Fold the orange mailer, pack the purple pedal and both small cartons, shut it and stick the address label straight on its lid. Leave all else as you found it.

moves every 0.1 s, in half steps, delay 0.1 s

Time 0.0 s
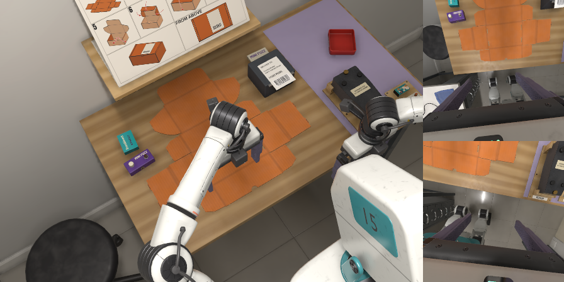C563 R575786378500600500584500554128e649706373 L493764365500600500584500554128e462709298

hold
B505500498
B518500494
B533500489
B541499487
B538499488
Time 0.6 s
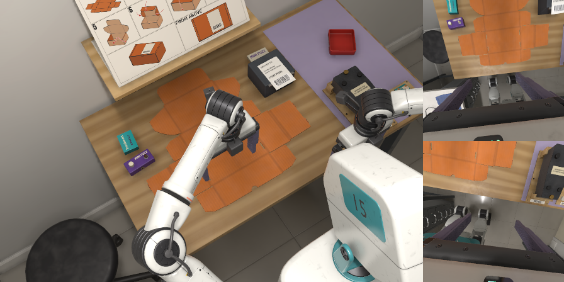C563 R572786386500600500585500552128e647706377 L490764375500600500585500552128e458709306

B524500492
hold
hold
hold
hold
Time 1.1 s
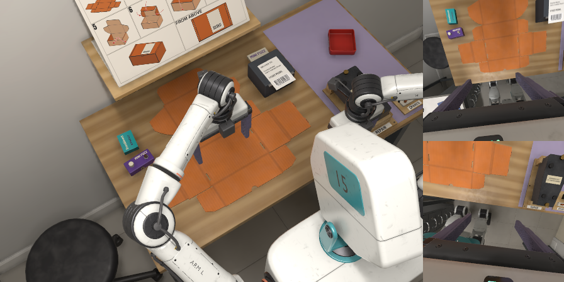C563 R570786393500600500586500550128e643706385 L487764383500600500586500550128e453710318

hold
hold
hold
E506501
E524506
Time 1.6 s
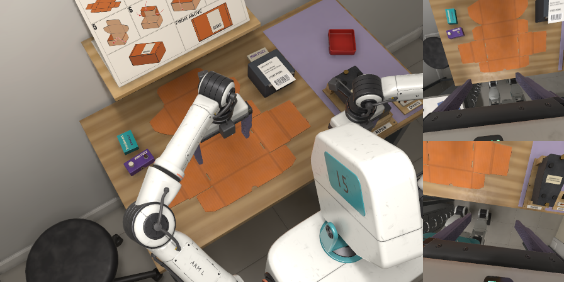C563 R570786393500600500586500550128e644706384 L487764384500600500586500550128e453709318

E544511
E551512
E538509
hold
hold
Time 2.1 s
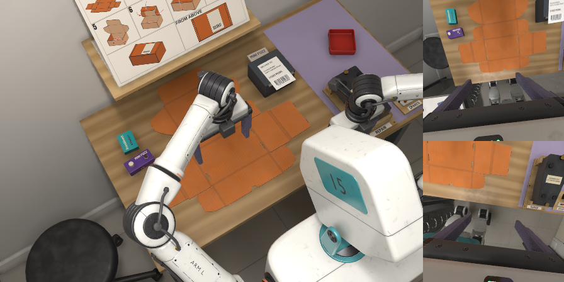C563 R570786393500600500586500550128e644706384 L487764384500600500586500550128e453709318

hold
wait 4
R502500501
R502498504500502500500
R504496509501506503500
R508492514501508505500e518506490
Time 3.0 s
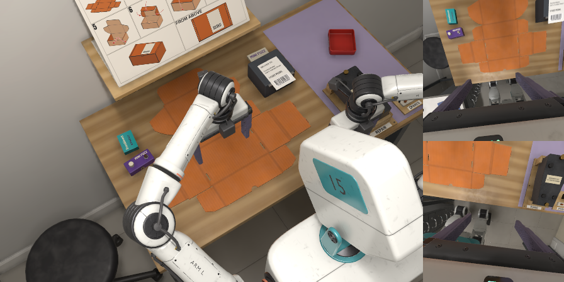C563 R570786393500600500587500550128e644707384 L487764384500600500586500550128e453709318

R512490519501510505500e524506484
R515488522500512507500e526510483
R515486525502514508500e531514483
R519486527501514510500e534516481
R522486529500516512500e538520478
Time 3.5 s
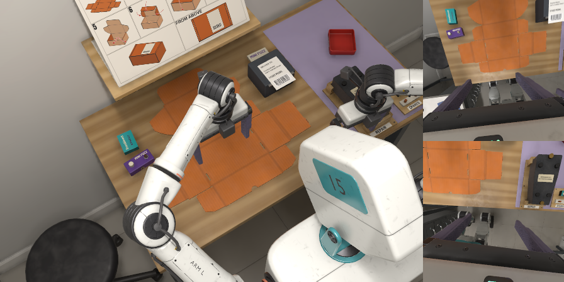C563 R573783399493600501591506541128e651709381 L487764384500600500586500550128e453710318

R524486530499518513500e543528479
R526488531501518514500e543534479
R527490530500518516500e542538480
R525492529497518517500e541542482
R522494527493516519500e539548486
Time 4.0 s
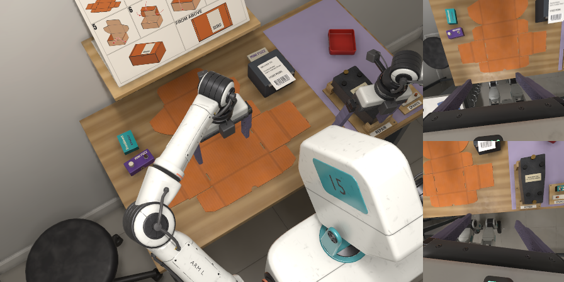C563 R580779407480598503595519526128e662718375 L487764384500600500586500550128e453709318

R520498526493514519500e535552488
R516502524493512519500e532558493
R508506521492510521500e526560499
R501510519491508520500e522564506
R495512516491504520500e512566514
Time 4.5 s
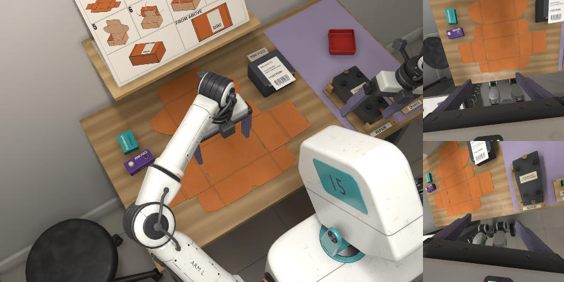C563 R584779413461592500591539512128e672734373 L487764384500600500586500550128e453710318

R487514514490500517500e507564520
R478514510491498516500e496560530
R471516506491494516500e491558534
R463516504492490514500e486552540
R457516503492488509500
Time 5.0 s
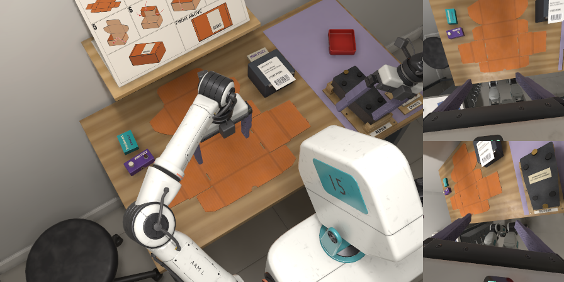C563 R580783417446584491583555508128e672751379 L487764384500600500586500550128e453710318

R453514500493486508500e470538547
R451512497495484504500e465526547 Le498496499
R449510496499484502500e463514548 Le501498498
R449506496501482498500e459506550
R453508493502482497500e457496546 Le501498498
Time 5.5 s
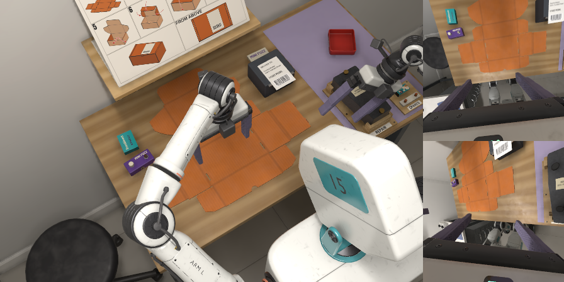C563 R567786416443579479578560516128e664760392 L487764384500600500586500550128e453709318

R456506493504482493500e457486542 Le502498497
R461504496505484491500e456478539 Le499506502
R466504499507486488500e457472533
R470504499510486487500e460466528
R477502500510488487500e464464523
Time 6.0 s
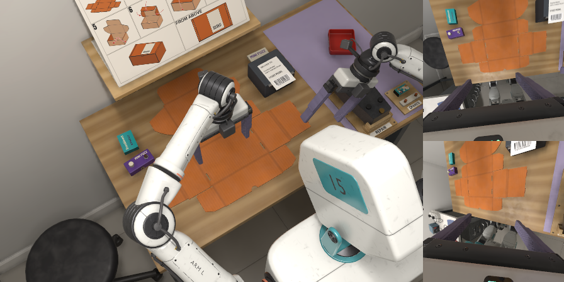C563 R555788415453584473579553531128e652756404 L487764384500600500586500550128e453709318

R482502503510490487500e466468519
R487502506512492488500e469464514
R489500507512494488500e471462511
R492498509512494488500e474466508
R497498510510496487500e476464505
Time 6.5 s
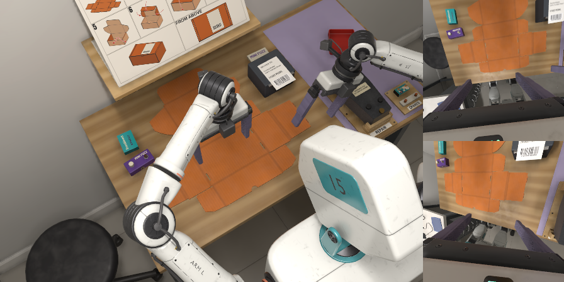C563 R551788416466592478581540543128e642746408 L487764384500600500586500550128e453709318

R498498511509498489500e480468502
R499496509508498491500e486474501
R502496508507498492500e488480500
R500498507506498494500
R501500505
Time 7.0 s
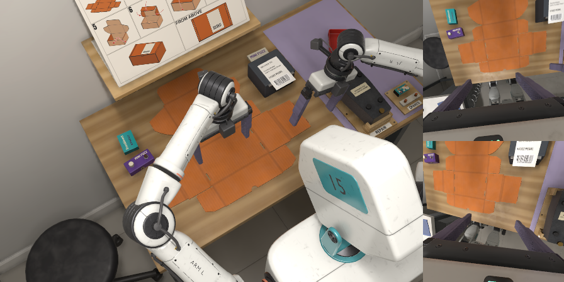C563 R550788419476596485583528548128e637738409 L487764384500600500586500550128e453709318

R501500503503500499500
hold
R500498500500500500500
hold
hold
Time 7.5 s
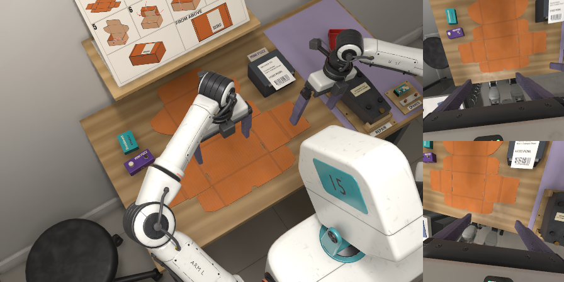C563 R550787419478597487583526549128e637737409 L487764384500600500586500550128e453709318

R475528527503500495460e468492511 L495524516499490497460
R450554554505500491460 L491546532499478495460
R439564569507500488460 L486558540497466489460
R442564568508500486460 L486556540496458486500
R441562565510500487460 L489554538496454486460
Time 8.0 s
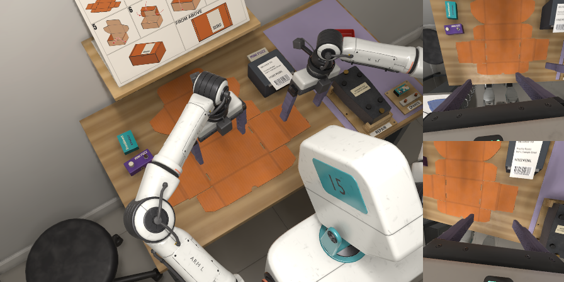C563 R542796429483598489584520550103e625737414 L485772389504600499578497563124e452714322

R441562565510500487460 L489556538496454486467
R442564568510500487460e397516509 L488556540499454486500e490528513
R442562568510500487460 L487554539499454486500e489526510
R440562567509500489460 L488554537496452486500
R445558563507500492460 L488556537496452486500
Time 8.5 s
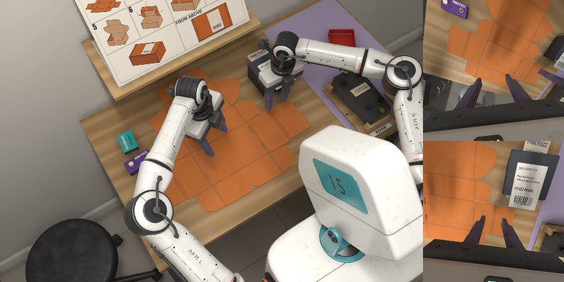C563 R526813447496600496586505551040e597742417 L482787400518598500543492590069e450722327

R465538540 L487556539496454486500
R486512515504500500500 L488552540499454486500
L491552539499454486500
L488554537496454486500
L487556539496454486500
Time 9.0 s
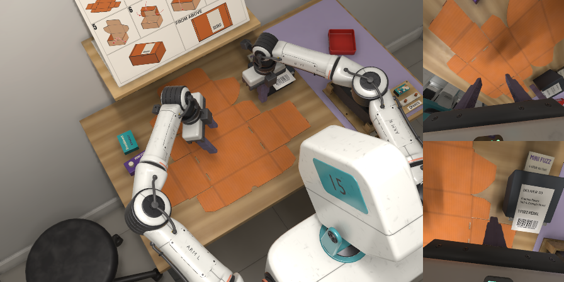C563 R519821455500600500586500551000e582748415 L479802410530595508499492600069e448732331

L488554540498452487500e497528510
L489554538498452487500e498526508
L488554537498456487500e498532511
L487556539499470490500e506538517
L489552535500484496500
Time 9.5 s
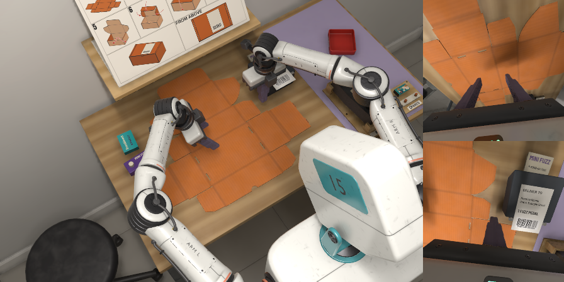C563 R519821455500600500586500551000e582748415 L476817420536591519456499590069e447741334

L494532522
hold
hold
L500498500500500500500
hold
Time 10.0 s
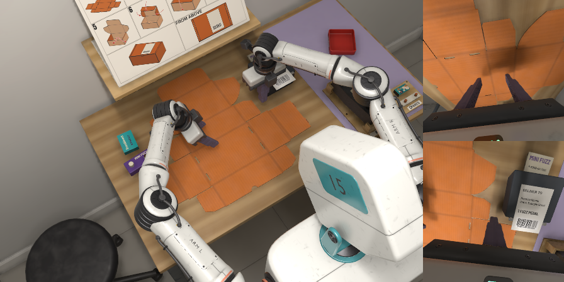C563 R519821455500600500586500551000e582748415 L474824425536591521450500586069e449746337

hold
L502518501
R500504500 L502534501
R502518501 L502542501
R502534501 L501538503
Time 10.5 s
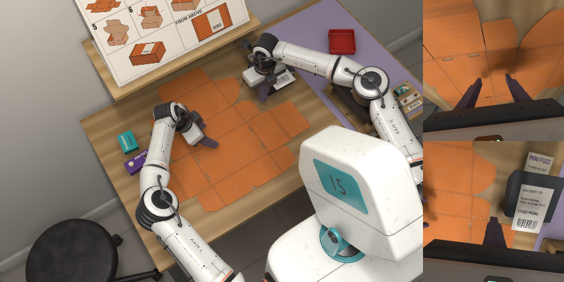C563 R518821455500600500586500551000e582748415 L475828425536591521449500586069e449748338

R501540503 L501532503
R501538503 L500524500
R501526503 L500532500
L500538500
hold
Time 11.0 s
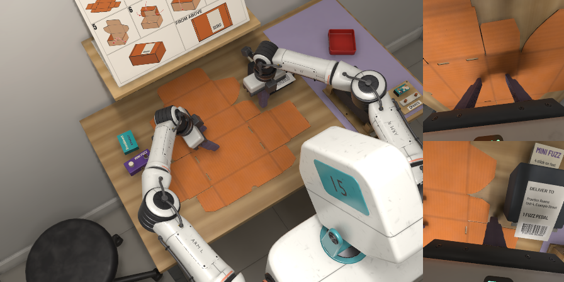C563 R519830455500600500586500551000e582752416 L475832426537590522450500586069e450752339

L500540500
hold
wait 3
R498506508
R498508508
hold
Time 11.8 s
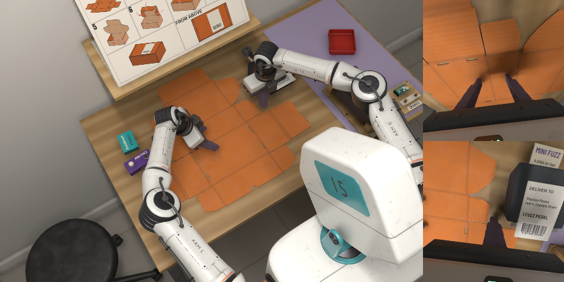C563 R519830456500600500586500551000e582753416 L475832426537590522450500586069e450752339

hold
R496514502
R496522500
R497526501
R495520501
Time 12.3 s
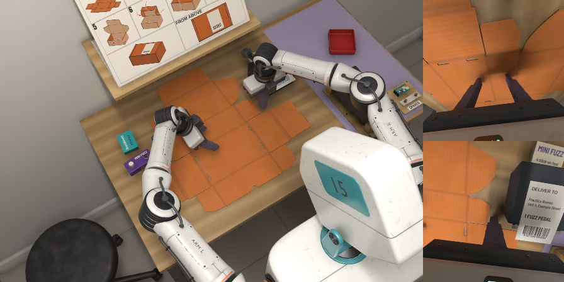C563 R519832455500600500586500551000e581754415 L475832426537590522450500586069e450752339

R490514501
R483512497
R481512493
R479510492
R482506494
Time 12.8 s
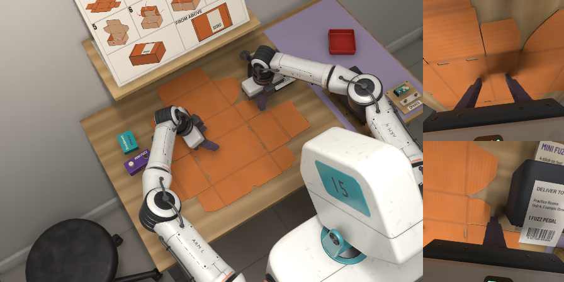C563 R518834455501600501586499551000e579755415 L475832426537590522450500586069e450752339

R486500496
R484492495
R482484494
R479478492
R476476490
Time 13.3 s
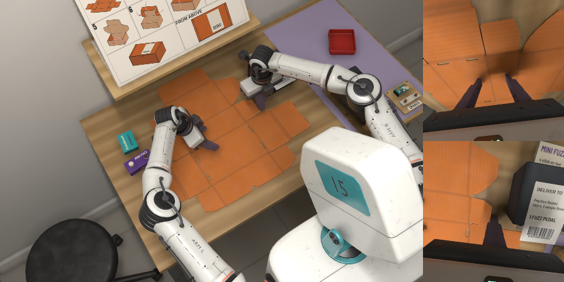C563 R517832454501600501586498551000e579754415 L475832426537590522450500586069e450752339

R470474487
R467476485
R463484483495500509500
R460494481492500514500
R455504478487498518500
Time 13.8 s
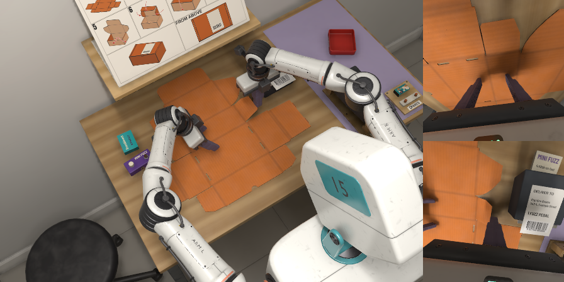C563 R514824453500600501586499550000e577750414 L475832426537590522449500586069e450752339

R448508474485498521500
R455508478488500521500
R460504481487500522500
R460510481485500521500
R460518481486500520500
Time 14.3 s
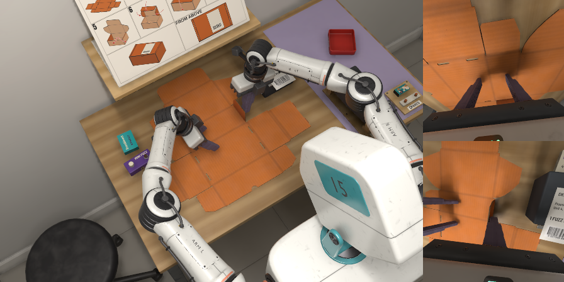C563 R503823446483598490584520550000e578753415 L475832426537590522449500586069e450752339

R462524482489500519500
R467528485489500519500
R472530488491500516500
R479528492491500511500
R484522495494500506500
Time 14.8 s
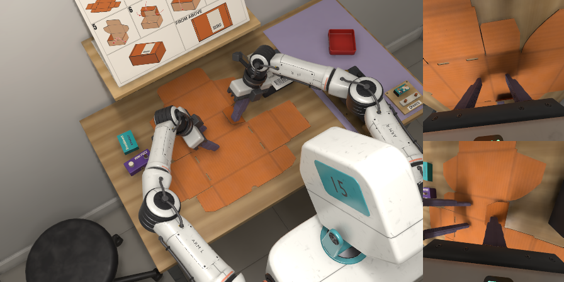C563 R494828441466592481579539547000e580760415 L475832426537590522449500586069e450752339

R490514497498500503500
R500488496
R511460493498504499500e526468511
R518454478497520494500e544454512
R522468462495538488500e551452511
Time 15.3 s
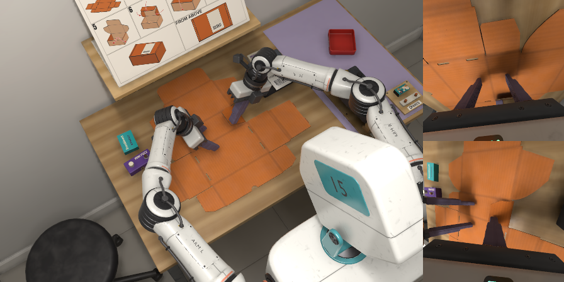C563 R494826439463591479578542545000e583759416 L475832426537590522449500586069e450752339

R524484451495546485500
R525496445495548485500
R524502442495548485500
R524504442493548484500
R522504443493548484500
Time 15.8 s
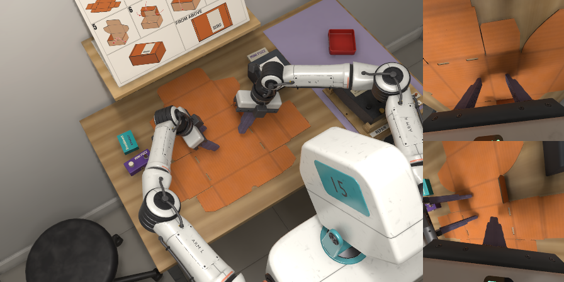C563 R501821425468594491594533509000e595747418 L475832426537590522449500586069e450752339

R523504441493548484500
R524502442496548484500e488458488
R523504444496548484500e485458486
R522506443495550485500e479464485
R523510441493550484500e476470486
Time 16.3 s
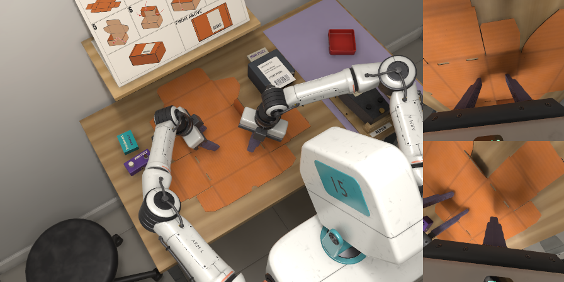C563 R507820408479598499592519465000e594736415 L475832426537590522449500586069e450752339

R522516443493548484500e471474486
R521520445495548485500
R521522445495548485500
R521524445495546485500
R520526447495538488500
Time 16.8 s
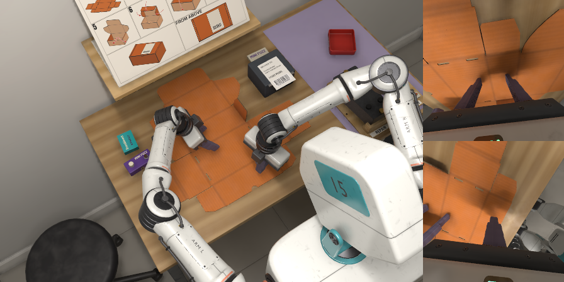C563 R514824392493600502568506427000e586730411 L475832426537590522449500586069e450752339

R518524450496528491500
R510516471496516495500
R502506492
hold
hold
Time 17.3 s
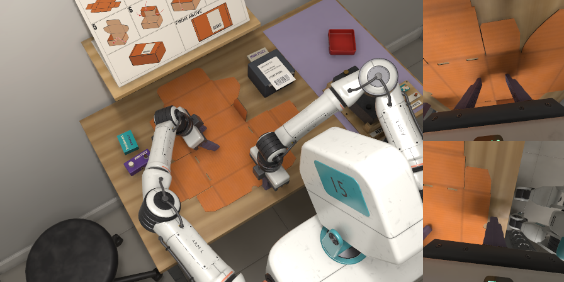C563 R518828381500600500551500414000e580729409 L475832426537590522449500586069e450752339

R498522503
R497538505
R497536505
R496524507500500500500
R493514512
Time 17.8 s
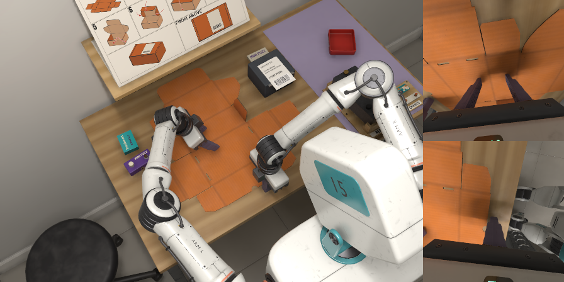C563 R518833381500600500551500414000e579732410 L475832426537590522449500586069e450752339

R490510517
R487510522
R487510522
R488504521
R490496517
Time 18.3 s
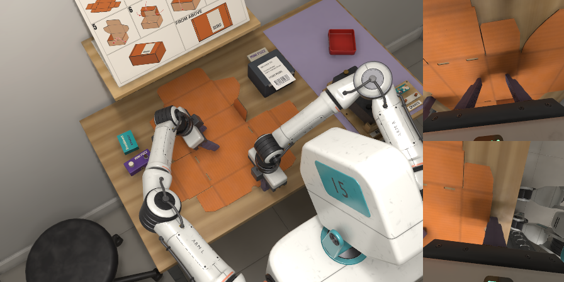C563 R517834383501600499551499414000e578733410 L475832426537590522449500586069e450752339

R493486517
R490476517
R488470521
R484464523e507476492
R481460528
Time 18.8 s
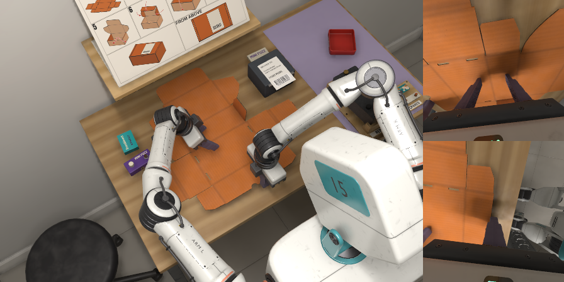C563 R517829384501600499551498414000e580731410 L474832426537590522449500586069e450752339

R476460532
R472468539508500507500
R469478545515500511500
R464486553520500514500
R458492564523500516500
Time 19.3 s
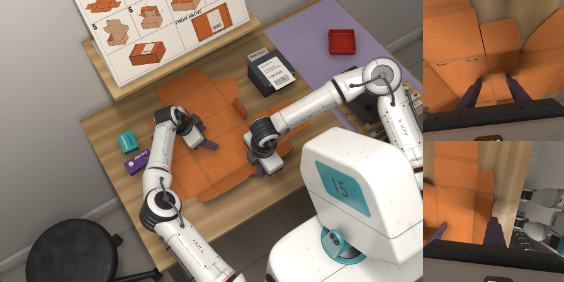C563 R514820389499600502551502414000e581726408 L474832426537590522449500586069e450752339

R460504569524502514500
R464506565524502514500
R465514563524500514500
R467522560524500514500
R473528549519500511500
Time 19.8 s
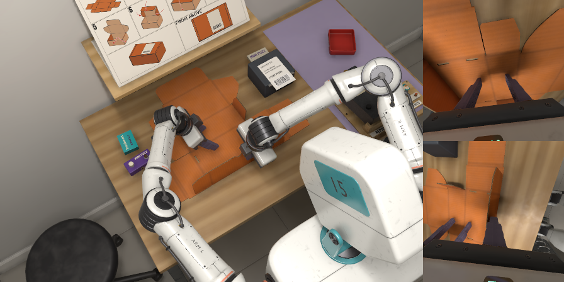C563 R504819404486596523549527417000e580724407 L474832426537590522449500586069e450752339

R480520537514500508500e487500495
R495480520e505480491
R509436505502500501540
R528426491500500500540
R549438480498500499540
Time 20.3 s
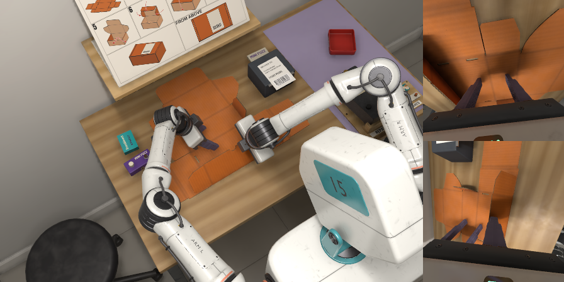C563 R501816411480592533547538421000e580721405 L474832426537590522449500586069e450752339

R567464472497500498540
R578488467498500496540
R583500465498502496521
R583504465e563482495
R582514471497500498500e560488496
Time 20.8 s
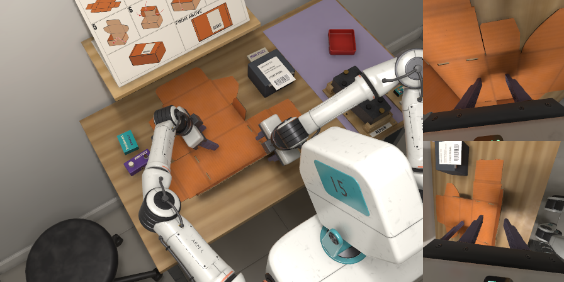C563 R520806402481593532547537420060e597713404 L474832426537590522449500586069e450752339

R579530477
R574550485497500498500
R562558493
R536540498498500496500
R511516502
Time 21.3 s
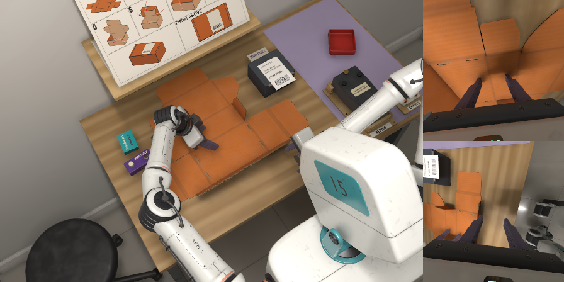C563 R540815396481593530548536420060e611715406 L474832426537590522449500586069e450752339

hold
hold
R493528517
R489552531
R489562535498498499500e489554531
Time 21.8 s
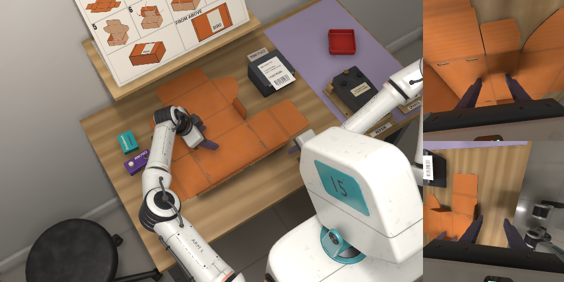C563 R541819397482594530548535420060e610717407 L474832426537590522449500586069e450752339

R486558536e498560531
R483536548e513556526
R480514558e519538516
R475502555
R469506542
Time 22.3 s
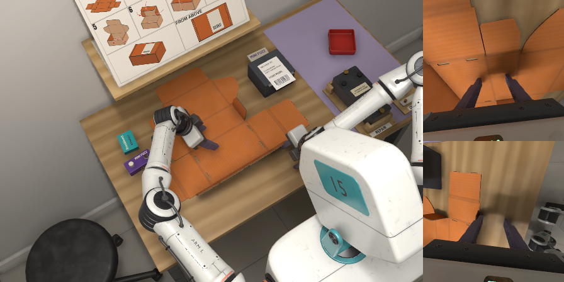C563 R537829408482594529549534420060e610730414 L474832426537590522449500586069e450752339

R458512536
R455516525
R451514508
R449504496500500500470
R454502484
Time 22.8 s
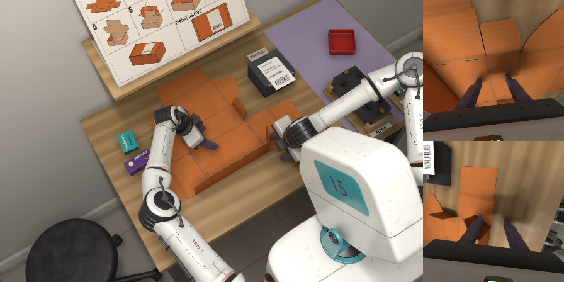C563 R527830415482594529549534420060e602732415 L474832426537590522449500586069e450752339

R458502477499500502460
R461500475500498500460e460492493
R472500484500498500460 L504540498499500502500
R478498490498498499462
R482498494
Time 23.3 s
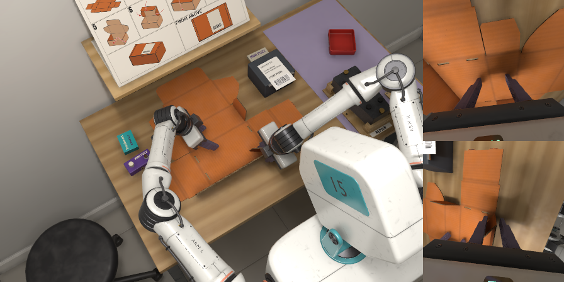C563 R517829410482594530549535420024e592732413 L474832426537590522449500586069e450752339

hold
R495502501500500500500
R496502502500500500514
hold
hold
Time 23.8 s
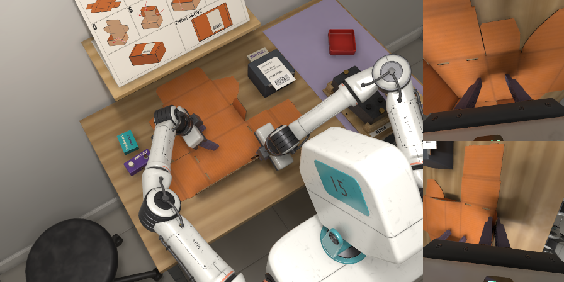C563 R515829408482594529549534420008e590732413 L474832426537590522449500586069e450752339

hold
hold
hold
R499496506
R498484508
R503454495
